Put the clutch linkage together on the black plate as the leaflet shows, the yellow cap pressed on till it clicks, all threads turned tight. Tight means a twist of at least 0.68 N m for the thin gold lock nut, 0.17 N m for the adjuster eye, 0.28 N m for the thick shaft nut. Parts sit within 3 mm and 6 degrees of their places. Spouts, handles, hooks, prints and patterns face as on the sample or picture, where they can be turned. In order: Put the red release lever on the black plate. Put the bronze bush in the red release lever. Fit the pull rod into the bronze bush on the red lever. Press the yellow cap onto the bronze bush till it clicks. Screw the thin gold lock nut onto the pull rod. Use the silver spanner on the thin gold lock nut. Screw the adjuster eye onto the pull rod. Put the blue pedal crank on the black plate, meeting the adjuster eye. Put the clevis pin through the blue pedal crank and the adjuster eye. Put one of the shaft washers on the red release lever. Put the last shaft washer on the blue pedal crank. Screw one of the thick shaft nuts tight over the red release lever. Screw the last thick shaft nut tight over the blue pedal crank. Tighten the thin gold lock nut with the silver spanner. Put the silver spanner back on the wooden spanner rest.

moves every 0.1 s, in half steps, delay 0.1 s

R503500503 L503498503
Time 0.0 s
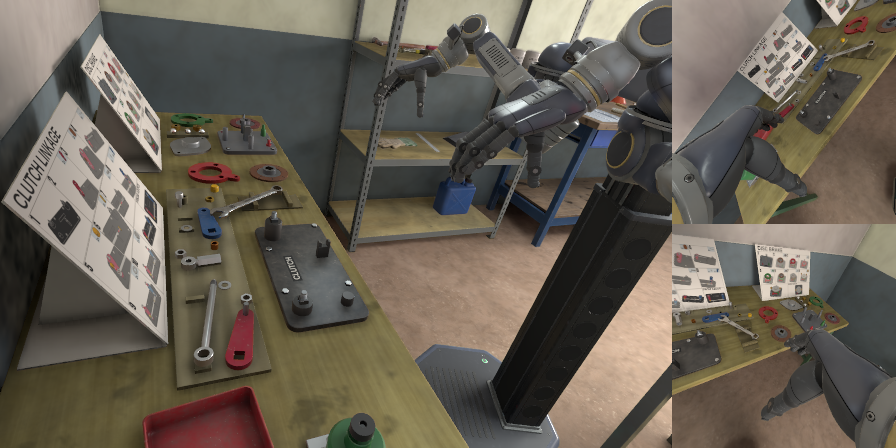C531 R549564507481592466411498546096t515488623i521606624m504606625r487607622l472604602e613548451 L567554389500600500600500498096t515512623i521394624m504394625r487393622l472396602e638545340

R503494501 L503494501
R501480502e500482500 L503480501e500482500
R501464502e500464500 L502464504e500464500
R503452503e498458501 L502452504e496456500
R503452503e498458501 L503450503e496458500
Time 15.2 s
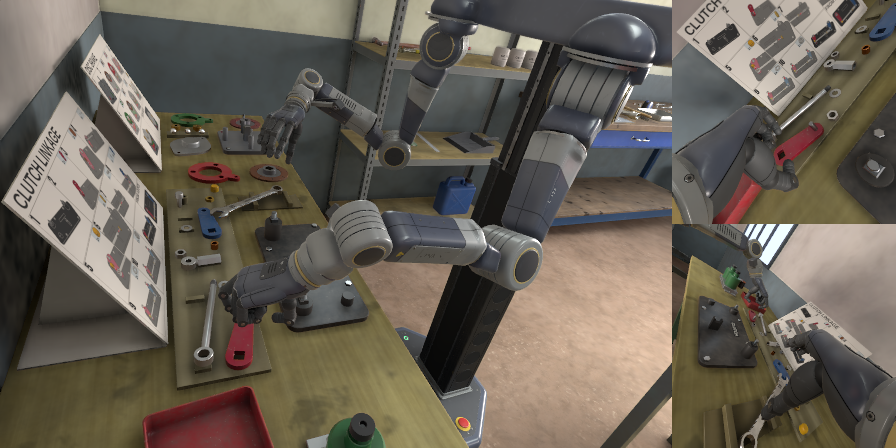C531 R482599485488589455478453414096t515488623i521606624m504606625r487607622l472604602e558601530 L485622368495600503600505501027t516483607i516424608m506457574r490459566l479461559e584590391

L482528503495486493500
L492516501497492497500
L498508501
hold
hold
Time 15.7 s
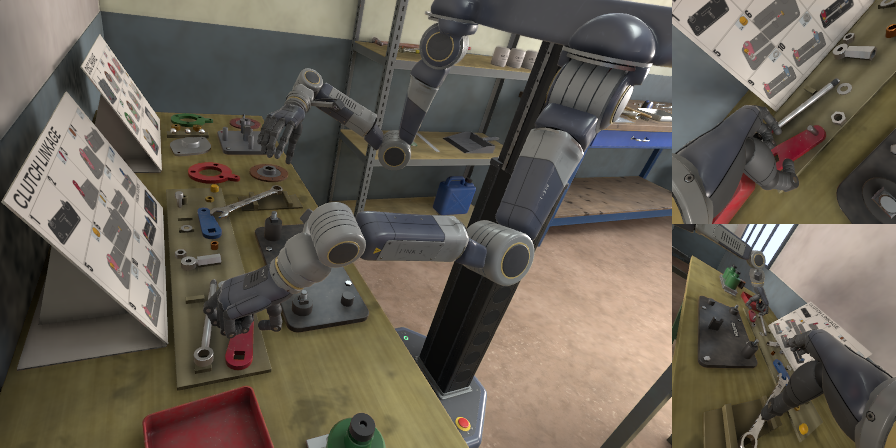C531 R482599486488588455478453414096t515488623i521606624m504606625r487607622l472604602e558601530 L482626369498600500600502508027t516482607i516424608m506457574r490459566l479461559e582589392

L503504501
L501512502
L499520503
L499524503500502500500
L501522502
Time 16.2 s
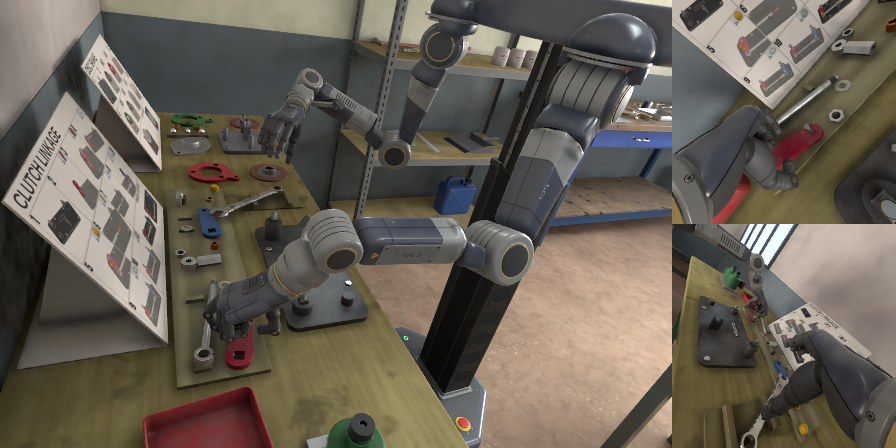C531 R482599486489588455478453414096t515488623i521606624m504606625r487607622l472604602e558601530 L482630369498600500600502508027t516482607i516424608m506457574r490459566l479461559e582589393

L503518501
L503512501
L503508501
hold
hold
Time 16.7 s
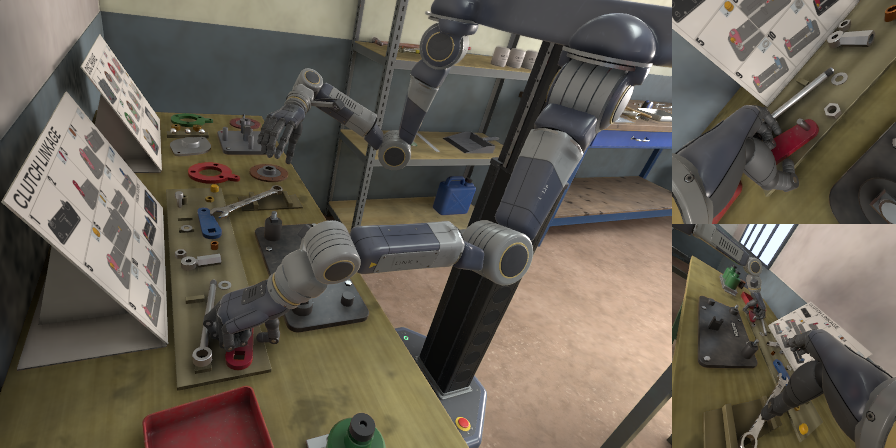C531 R482599486488588455478453414096t515488623i521606624m504606625r487607622l472604602e558601530 L482634369498600500600502507027t516482607i516424608m506457574r490459566l479461559e582590393

hold
L502500499
Lt501495500i501505500
hold
Li500505500
Li500505500
Lt500498500i500505500
Lt499503500i500501500
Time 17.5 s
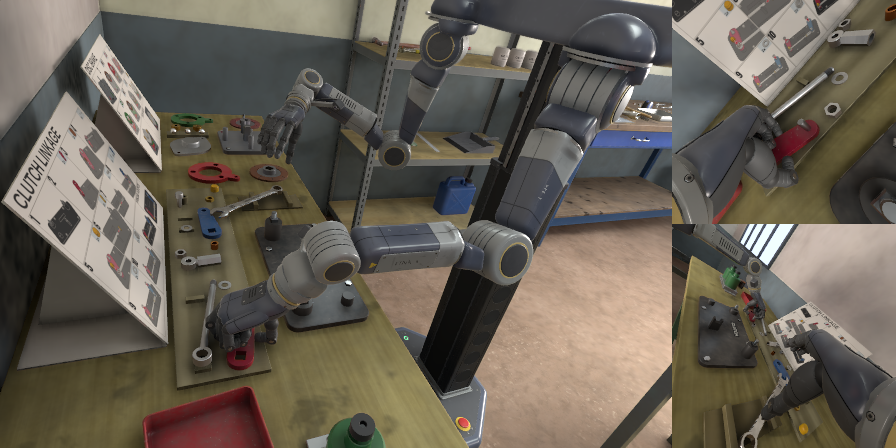C531 R482599486488588455478453414096t515488623i521606624m504606625r487607622l472604602e558601530 L482634369498600500600502507020t517478607i517431608m506457574r490459566l479461559e582590393

Lt500498499i501503498m500500498r500500499l500500499
Lt500493498i501507497m500500497r500500497l500500497
Lt501488497i502510496m500500497l501500497
Lt501490497m500500497r500500497
Lt501488496i502512495m500500497r500500497l501499498
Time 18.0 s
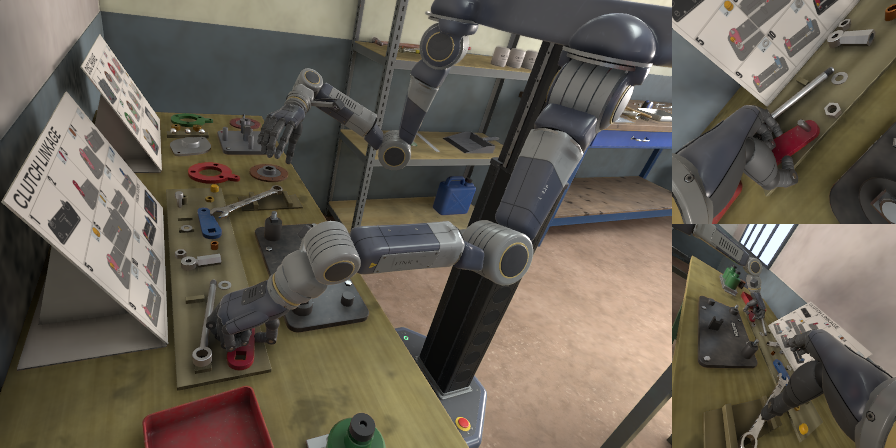C531 R482599486488588455478453414096t515488623i521606624m504606625r487607622l472604602e558601530 L482634369498600500600502507019t517478606i517431607m506457571r490460563l479461557e582590393

Lm500500497l501500498
Li502513495m500500497r500500497l500500498
Lm500500497r500500497l500500498
hold
Lm500500497r499499497l500499498
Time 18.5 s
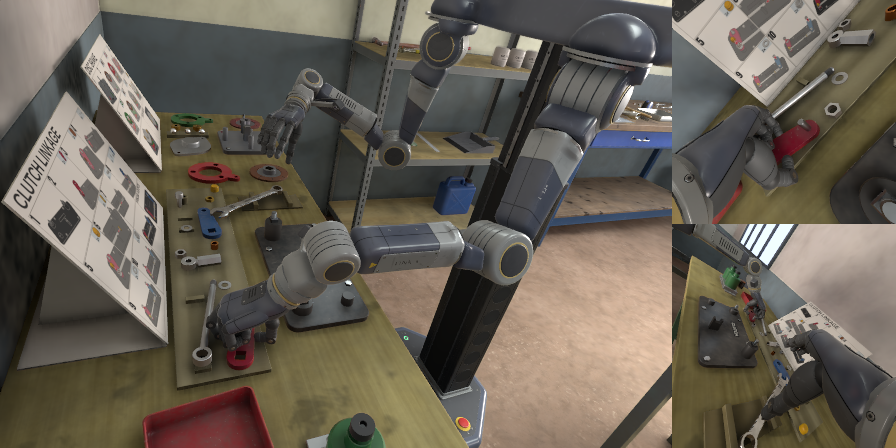C531 R482599486489588455478453414096t515488623i521606624m504606625r487607622l472604602e558601530 L482634369498600500600502507019t517477607i517431608m506457566r490460558l479460553e582590393

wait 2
L501498502m500499498r500499499l500499499
L501494502
L503488501
L503480501498502501500m500499499r500499499l500499499
L505470502498510501500
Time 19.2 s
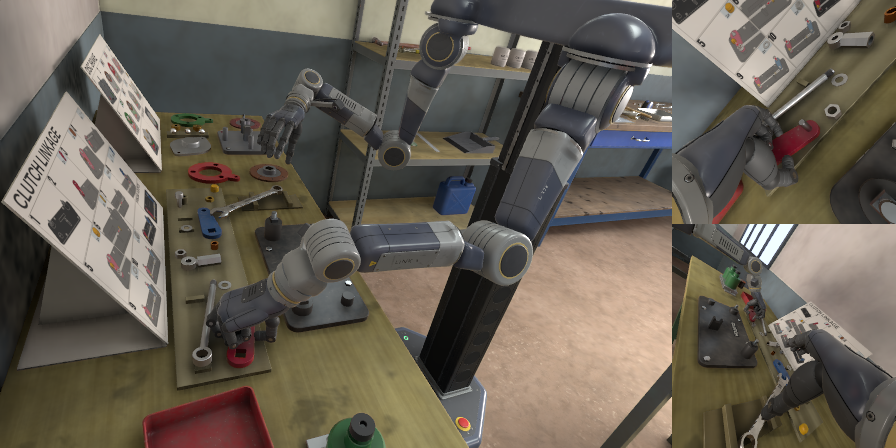C531 R482599485489589455478453414096t515488623i521606624m504606625r487607622l472604602e558601530 L482632369498600500600502506019t517477607i517431608m506455563r490458556l478458551e582590393

R503498501 L509462505500518500500
L514454507500526500500
L518454512500534500500
L519456514500536500500e498484473
L522460517502538499500
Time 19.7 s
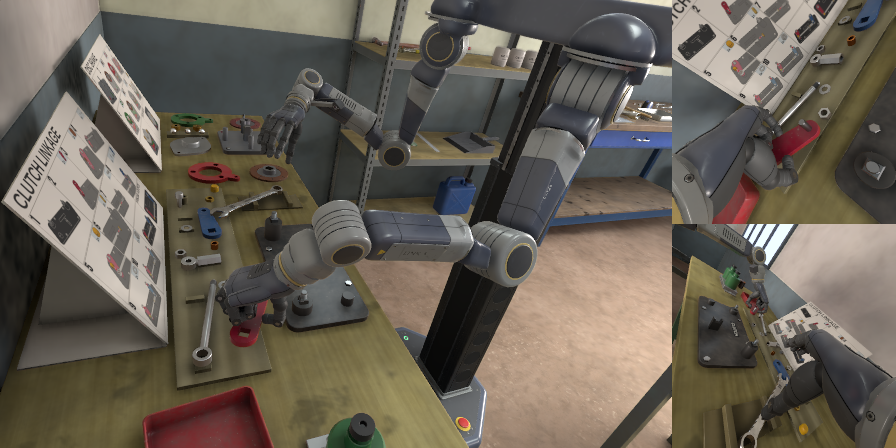C531 R482599485489588455478453414096t515488623i521606624m504606625r487607622l472604602e558601530 L485621372498600500598502480019t517477607i517431608m506455562r490458556l478458551e582587389

L530472520502538499500
L534482525500538500500
L540492529500538500500
L541496531502536499500
L543498532501536497500
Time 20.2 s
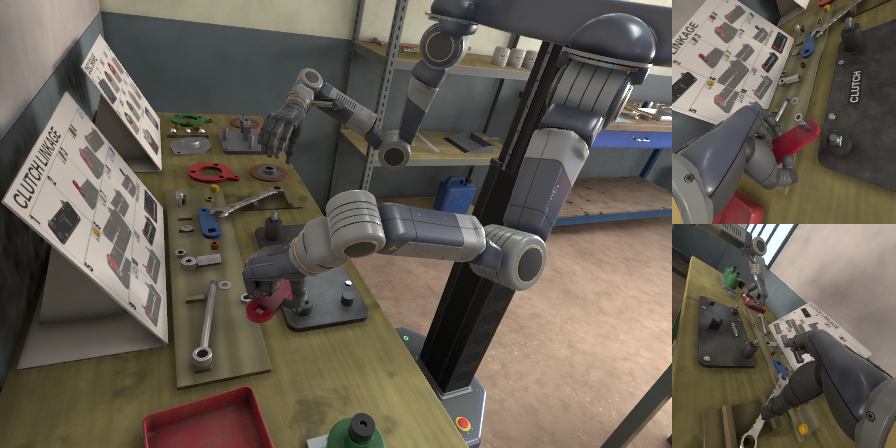C531 R482599485489588455478453414096t515488623i521606624m504606625r487607622l472604602e558601530 L494617379498600501585502447019t517477607i517431608m506455562r490458556l478458551e585587387

L543498532499538498500
L543498530500538500500
L543498530502536499500
L543498532502538499500
L541500531500538500500
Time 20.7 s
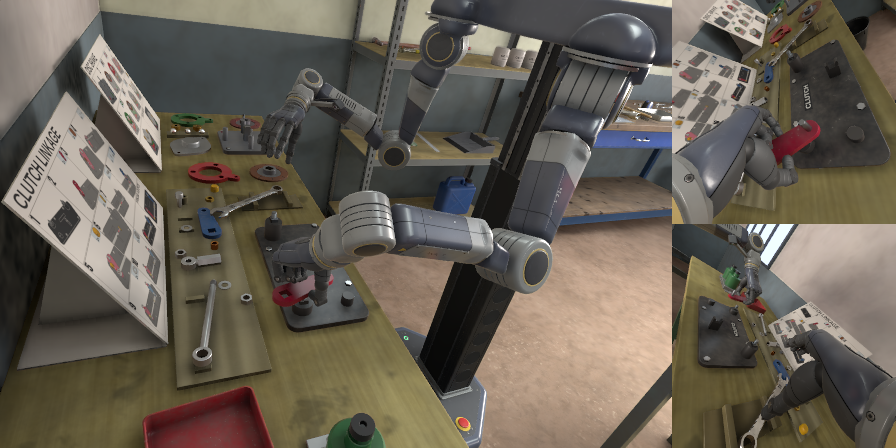C531 R482599485489588455478453414096t515488623i521606624m504606625r487607622l472604602e558601530 L506617387499600501560502420019t517477607i517431608m506455562r490458556l478458551e588589387

L539506527500536500500
L537508526502532499500
L529508523502526499500
L521508515500520500500
L512504508
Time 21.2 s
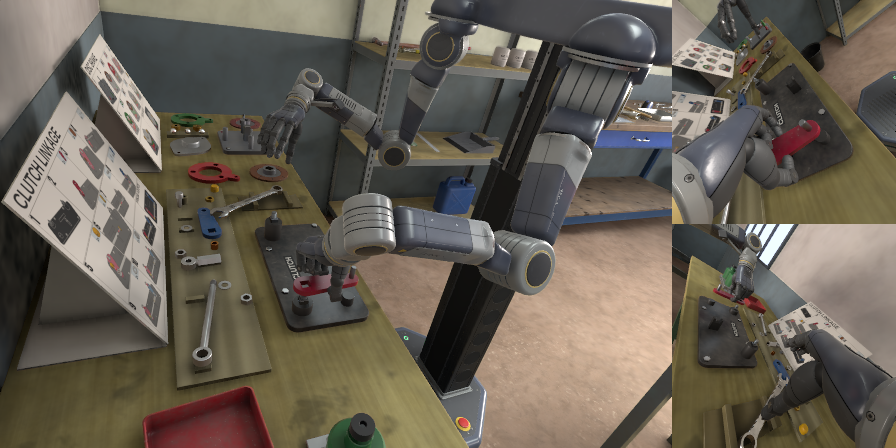C531 R482599485489588455478453414096t515488623i521606624m504606625r487607622l472604602e558601530 L514620393499600502536502407019t517477607i517431608m506455562r490458556l478458551e590590388

L506500504499504498500
L503498501
hold
hold
L499500503501498497500
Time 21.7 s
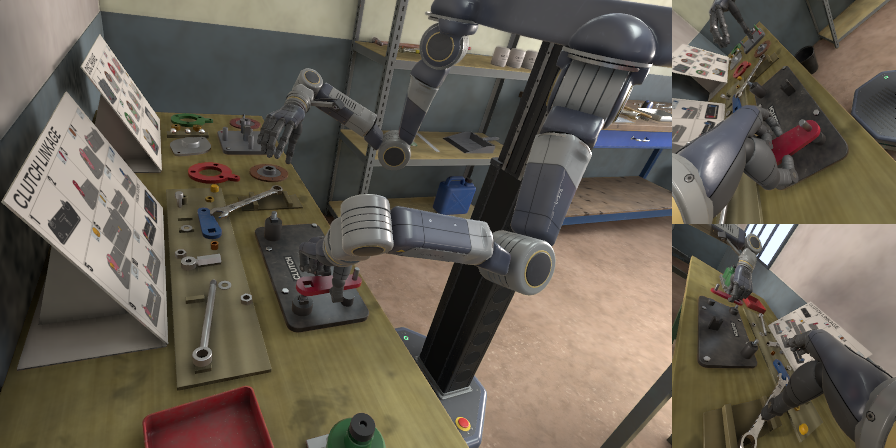C531 R482599485489588455478453414096t515488623i521606624m504606625r487607622l472604602e558601530 L514620394500600501534502406019t517477607i517431608m506455562r490458556l478458551e590590388

L499504503502498495500
L498510501501500493500
L498514501501500493500
L499516503
L501516502
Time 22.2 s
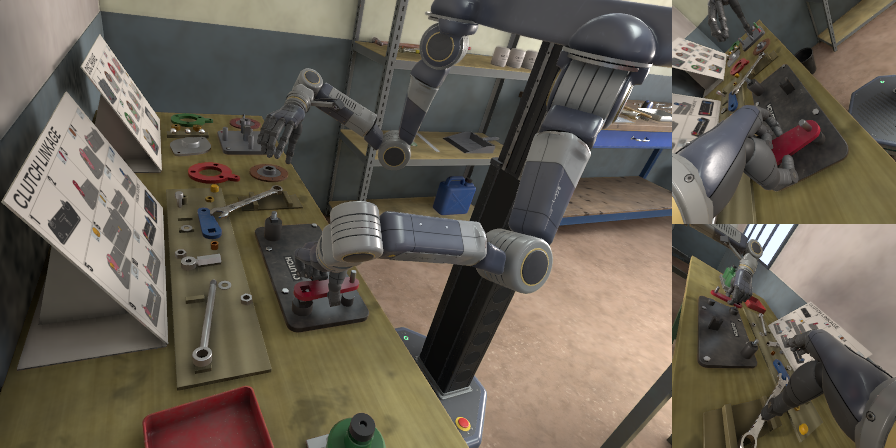C531 R482599485489589455478453414096t515488623i521606624m504606625r487607622l472604602e558601530 L514624394505600503535501406019t517477607i517431608m506455562r490458556l478458551e588589388

L503516501
L503516501
L503512501
L503508501
L503504501
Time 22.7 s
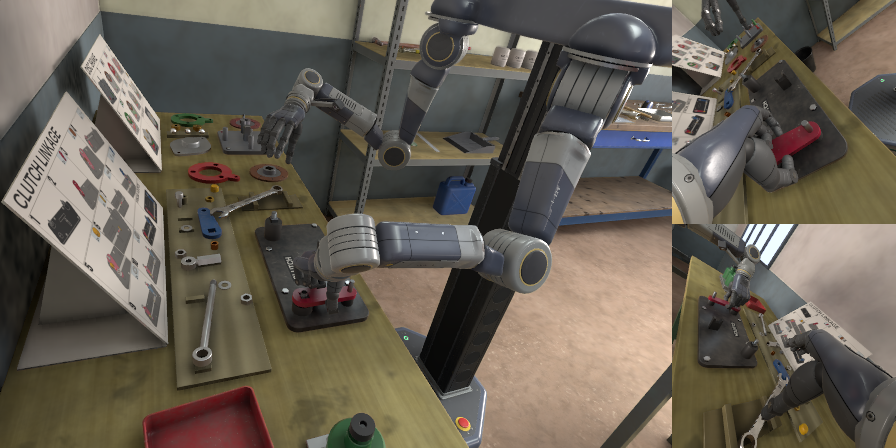C531 R482599485489588455478453414096t515488623i521606624m504606625r487607622l472604602e558601530 L514628394505600503535501406019t517477607i517431608m506455562r490458556l478458551e588590389

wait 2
L503498501t501491497i501510497
Lt500497499i500503499
Lt500501500i500499500
L502500499t500502500i500498500
Lt500504500i500497500
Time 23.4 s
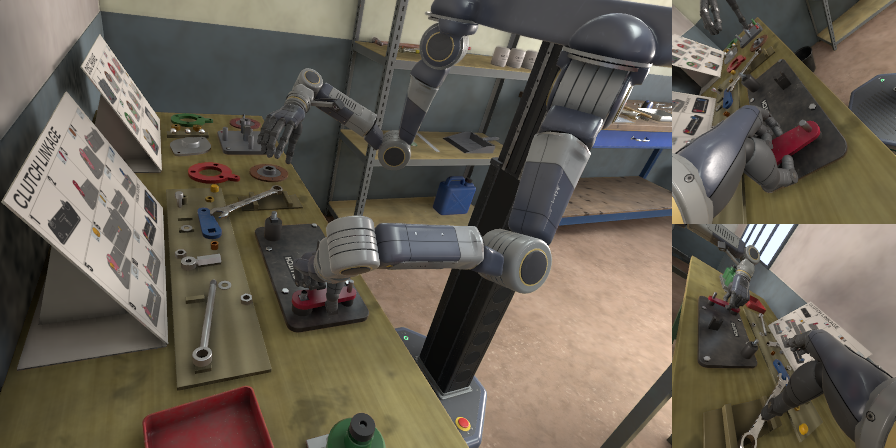C531 R482599485488588455478453414096t515488623i521606624m504606625r487607622l472604602e558601530 L514628394505600503535501406020t517477607i517431608m506455562r490458556l478458551e588590389

Lt499505500i500496500
Li499494500m500501505r500500503l500502503
Li499496499m500502507r500501504l500501503
Lm500501508r500502507l501502506
Lm500500506r500500504l501501503
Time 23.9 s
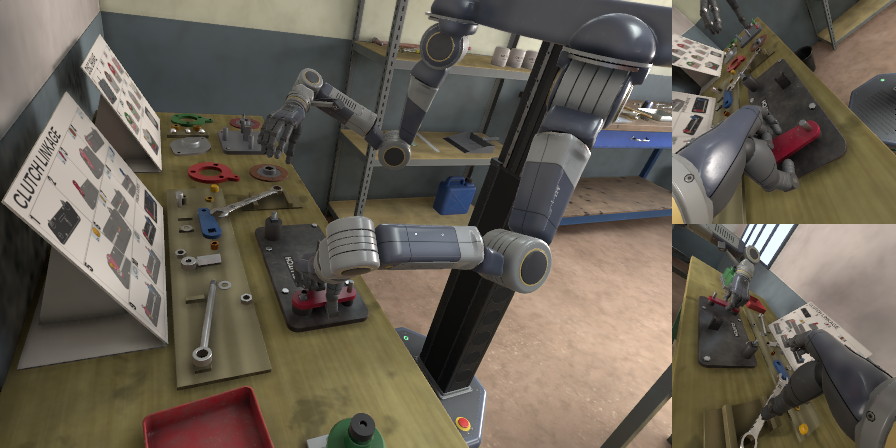C531 R482599485489588455478453414096t515488623i521606624m504606625r487607622l472604602e558601530 L514628394505600503535501406028t516483607i516424608m506456568r490458559l478459553e588590389

Lm500500505r500500504l501502504
Lr500500502l501501503
hold
Lm500500501r500500502l500500502
Lr500500502
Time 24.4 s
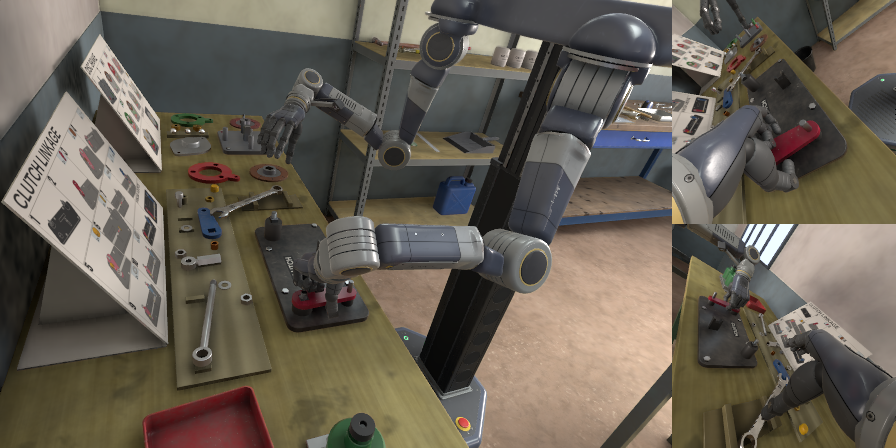C531 R482599485488588455478453414096t515488623i521606624m504606625r487607622l472604602e558601530 L514628394505600503535501406028t516483607i516424607m506457574r490459565l479461559e588590389

hold
Rr500499500 Lr500501501
Ri501500500m501500500r500480501l501492504
Ri502500500r501448487l503463506
Rm502500500r502436457l507439486
Ri502500500r502456447l507444457
Rr502484459l505472452
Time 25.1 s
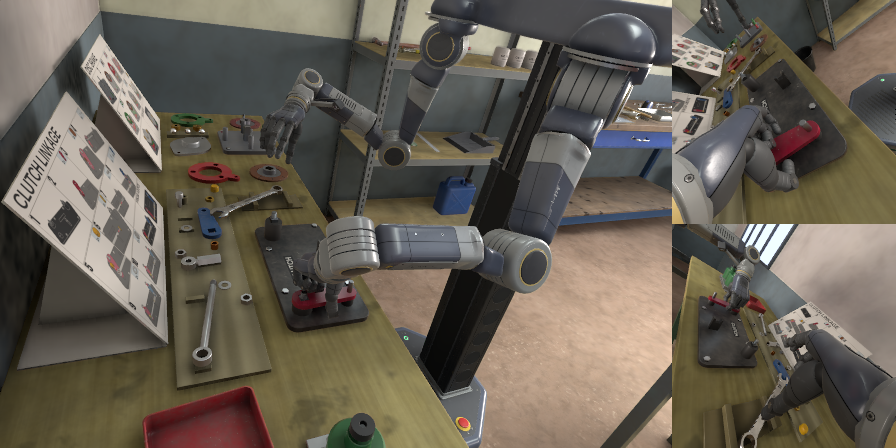C531 R482599485489588455478453414096t515488623i523606624m505606625r489546596l475553602e558601530 L514628394505600503535501406028t516483607i516424607m506457574r490460566l479461560e588590389

Rr501498485l501496470
Rr500500498l500500493
Rt500504501i500493501m500496500r500500497l500500497 L503496501
R500502494500502500500t500512501i500485501m500488500l500500498 L503492501
R494504485501506497500t500511501i500486501m500488500 L503484501
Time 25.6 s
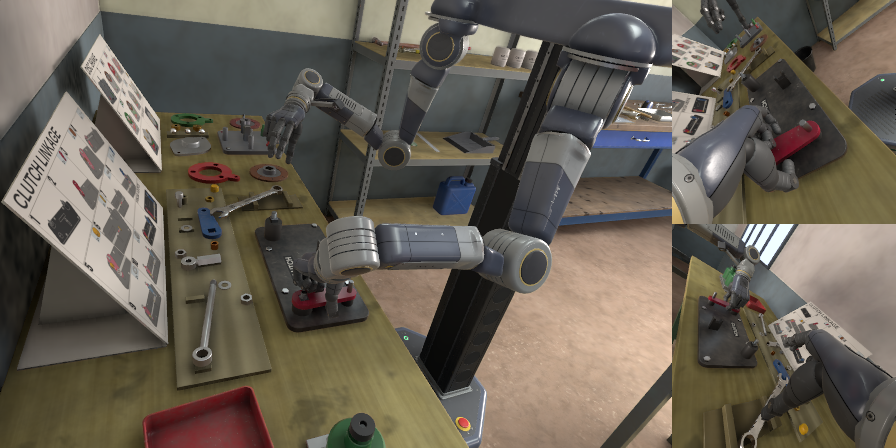C531 R482599485488588455478453414096t515490624i524601625m506604625r490540568l479539561e558601530 L514628394505600503535501406028t516483607i516424607m506457574r490460566l479461560e588590389

R489506472504510494500t500513500i500489500m500488500 L504472498
R483508459508512493500t500512500i500489500m500488500 L504464494501496502500
R480508450510514492500t500513500i500489500m500488500 L508460484505490507500
R475508445510516494500t500514500i500489500m500488500 L514458475510486509500
R475506443510518494500t500512500i500488500m500488500 L520462464513480512500
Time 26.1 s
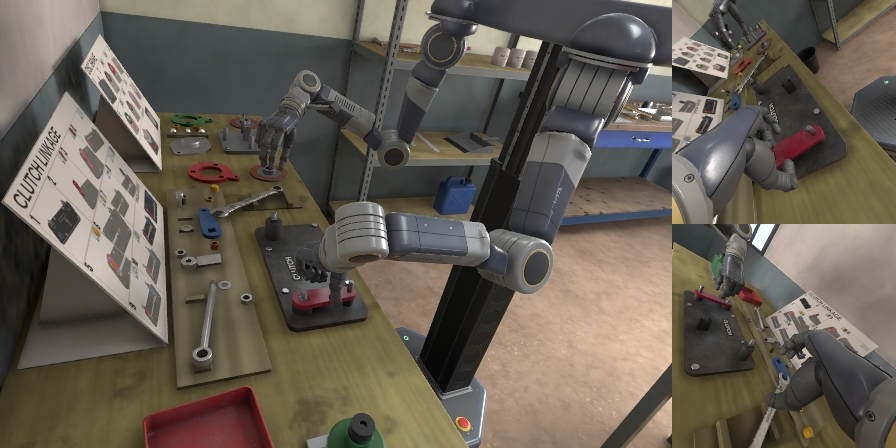C531 R478602477490591461468460414062t515508624i524583626m506586625r490540566l479539560e556600529 L514620392502600505538503408028t516483607i516424607m506457574r490460566l479461560e589590388

R475506443510520494500t500510500i500488500m500488500 L522466459514476514500
R476506443508518494500t500509500i500494500m500489500 L524470453514472514500e533510502
R475506443508518493500t500504500i500496500m500495500 L524470453517472515500
R475504443510518492500t500503500m500496500 L524470453517472515500
R475506443510518494500t500499500m500499500 L524470453515472515500
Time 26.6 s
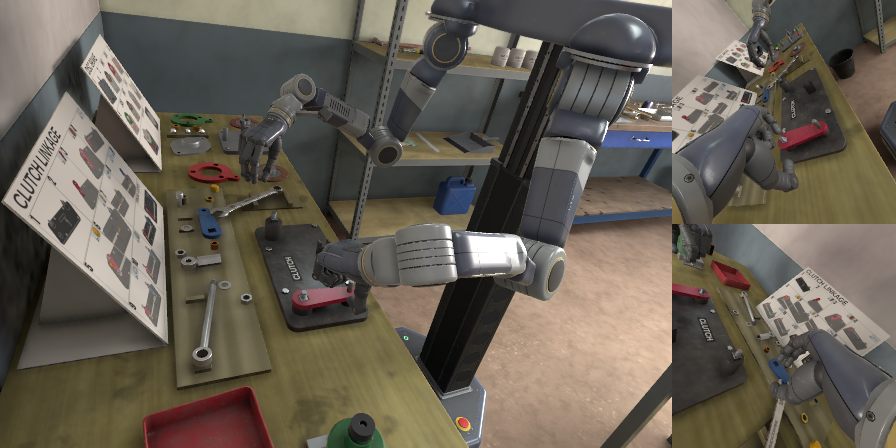C531 R470604460492596472449472419031t515523624i524569626m506569625r490540566l479539560e545598526 L520610380485597518559524423028t516483607i516424607m506457574r490460566l479461560e598593390

R475506443510518494500t500505499i500496499m500496499r500500499l500500499 L524470453515472515500
R475506445510518494500t500502500i500499500m500499500l501500500 L525470455515474515500
R475504445508518494500t500505499i500498499m500497499 L523474460514476514500
R475506445508518494500t500500501i500502500m500501500l500500501 L521478466513478512500
R474508448510520494500 L514482475508484510500
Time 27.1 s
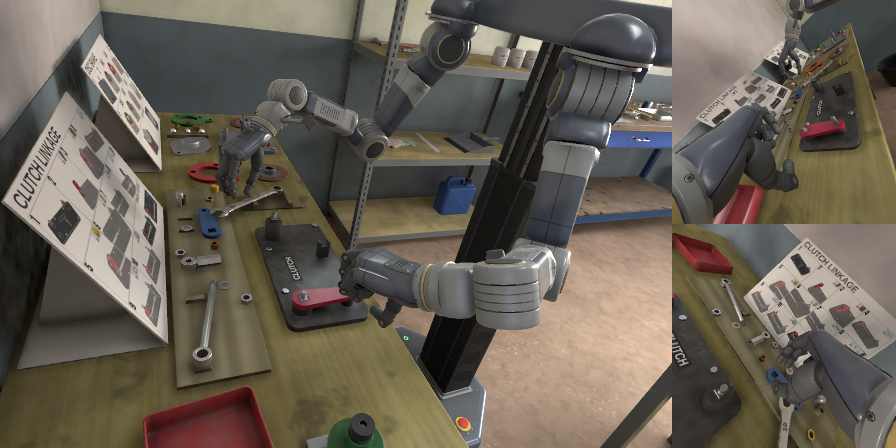C531 R463606446494598482436483425026t515526624i524566625m506567625r490540566l479539559e535593521 L525603369468591525570541442028t516483607i516424607m506457574r490460566l479461560e603595392

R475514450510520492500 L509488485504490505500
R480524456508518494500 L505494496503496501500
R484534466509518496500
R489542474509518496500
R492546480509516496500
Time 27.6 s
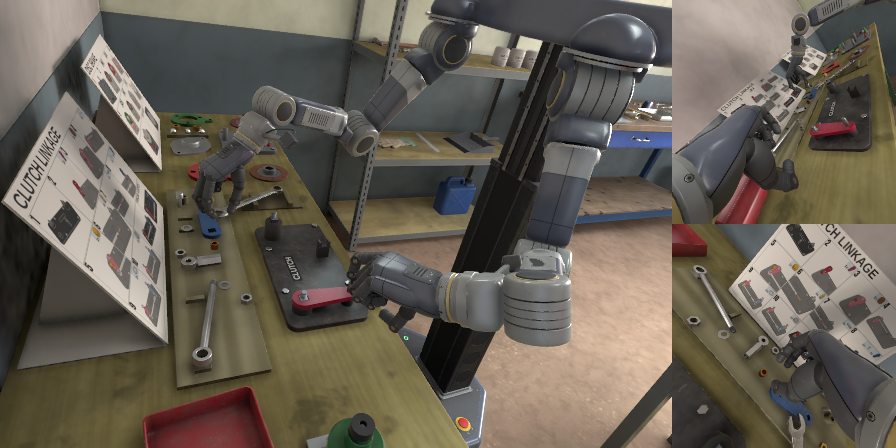C531 R457613432499600494422495438027t515526625i524568625m506568625r490540566l478539560e526585509 L527600364461588527573547450028t516483607i516424607m506457574r490460566l479461560e604595393

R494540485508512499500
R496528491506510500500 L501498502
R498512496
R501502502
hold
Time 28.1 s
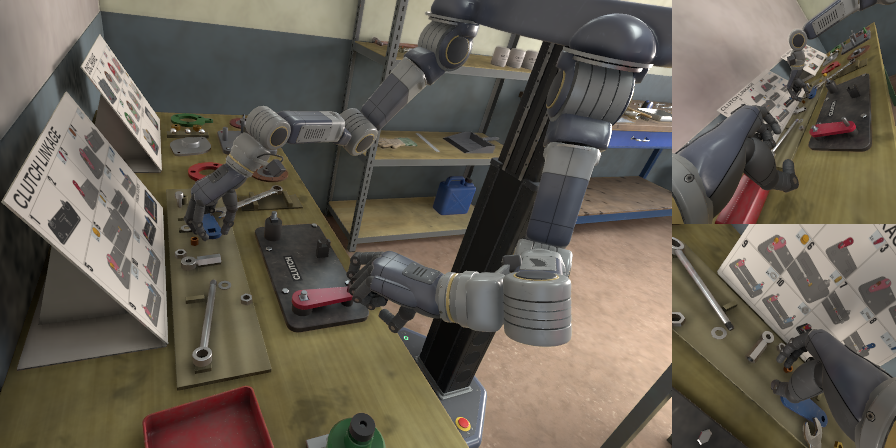C531 R455621429500600500416500445027t515526625i524568625m506568625r490540566l478539560e525584505 L527600364461588527573547450028t516483607i516424607m506457574r490460566l479461560e604595393

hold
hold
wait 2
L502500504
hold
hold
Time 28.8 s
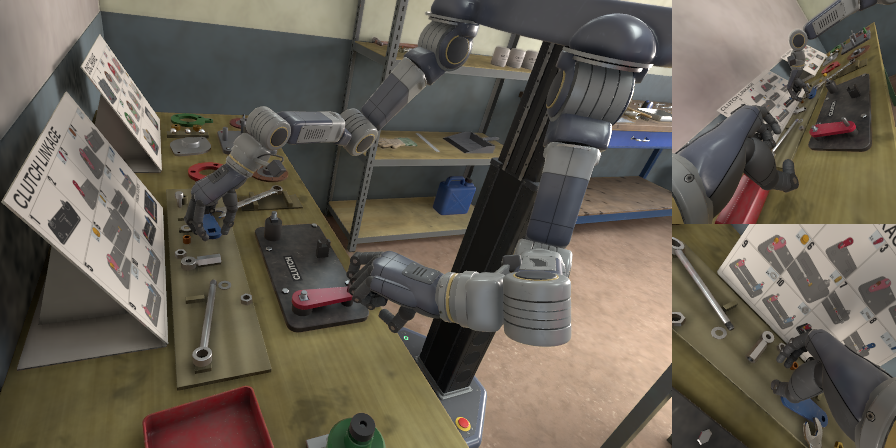C531 R455621429500600499416500445027t515526625i524568625m506568625r490540566l478539560e525584505 L527601365461588527573547450028t516483607i516424607m506457574r490460566l479461560e604595393

hold
R489496505
R473496507500502500500
R454496510500506500500
R442498511500506500500
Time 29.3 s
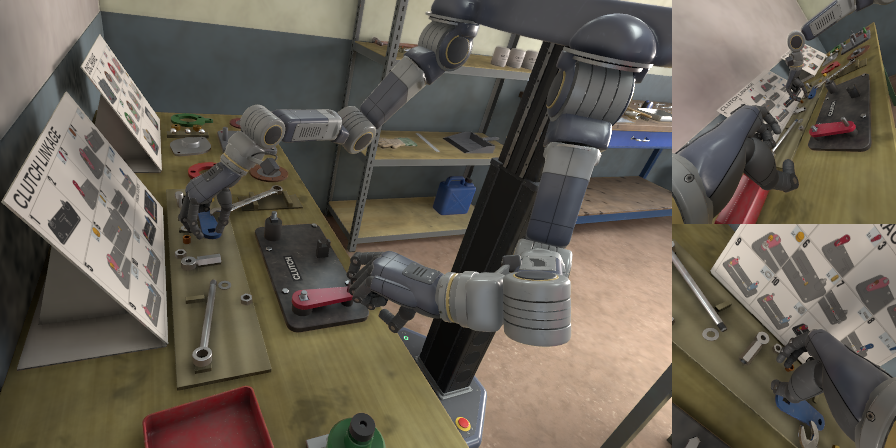C531 R449621430500600500415500447027t515526625i524568625m506568625r490540566l478539560e522581503 L527601365461588526573547450028t516483607i516424607m506457574r490460566l479461560e604595393

R445500509500504500500
R460502508500504500500
R479500506
hold
hold
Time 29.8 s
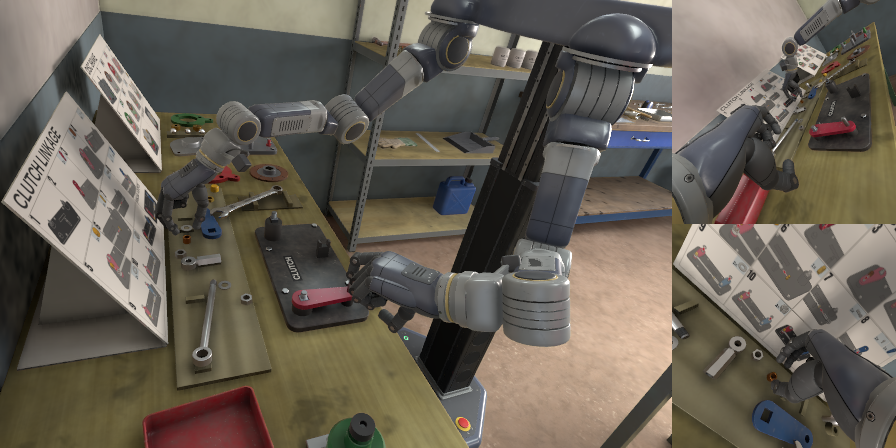C531 R440622431501600500414500449027t515526625i524568625m506568625r490540566l478539560e518575500 L527601365461588526573547450028t516483607i516424607m506457574r490460566l479461560e604595393

R502508506
R500516506
R500524504 L499498503
R500526504
R502522504
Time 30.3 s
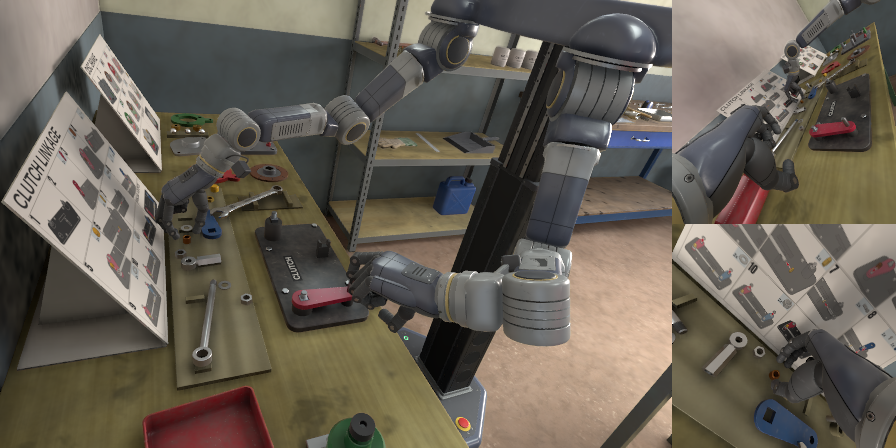C531 R440626431500600500414500449027t515526625i524568625m506568625r490540566l478539560e518576500 L526601365461588527573547450028t516483607i516424607m506457574r490460566l479461560e604595393

R502514504
R501506502
hold
R503498501
hold
Rt500506499i500497500m500497500
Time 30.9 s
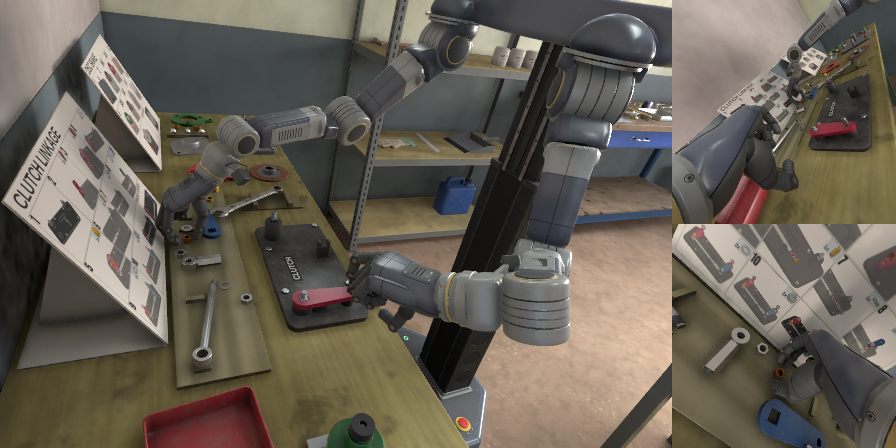C531 R440629431500600500414500449027t515526625i524568625m506568625r490540566l478539560e519576500 L526601365461588527573547450028t516483607i516424607m506457574r490460566l479461560e604595393

Rt500507499i500496500m500496500
Ri500496500m500496500
Rt500504500i500496500m500496500
Rt500503500i500496500m500496500
Rt500503500i500496500m500496500
